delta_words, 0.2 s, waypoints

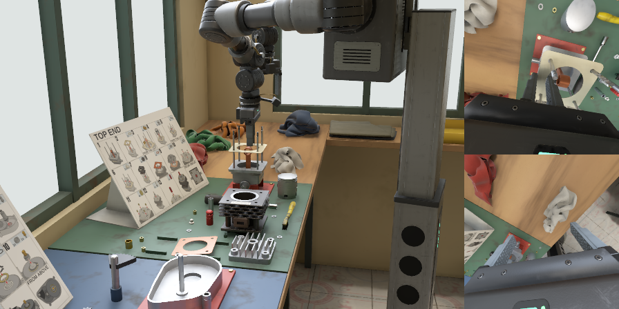R 117 346 1998, 0 100 0, 82 0 57, 110. L 56 463 1743, 1 100 4, -23 4 -97, 18. Base. Camera 1435, 0 28 96, 100 1 0

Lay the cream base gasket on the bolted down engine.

R right 0 L down 18 tipaway 0 close 2 B500500500
